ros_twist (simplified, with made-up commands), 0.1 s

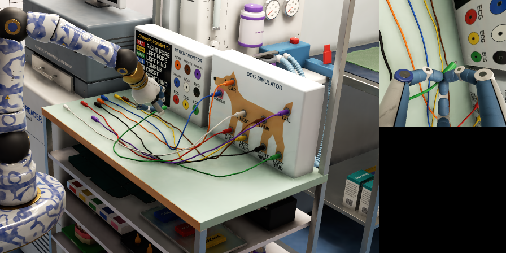R 533 -60 79, 61 16 -78, 63 -70 35, 4, tips 0 -9 134, 9 5 131, -9 7 134. Base. Camera -543 -1580 842, 57 72 -40, 80 -60 5

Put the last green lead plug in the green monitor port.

twist: {linear: {x: 0.116, y: -0.044, z: -0.058}, angular: {x: 0.06, y: -0.05, z: -0.61}}
gripper: {position: 0.001}
thumb: {thumb_x: 0.000, thumb_y: 0.000, thumb_z: 0.000}
index: {index_x: 0.000, index_y: 0.000, index_z: 0.000}
middle: {middle_x: 0.000, middle_y: 0.000, middle_z: 0.000}
cmd_vel: {linear: {x: 0.000, y: 0.000}, angular: {z: 0.00}}
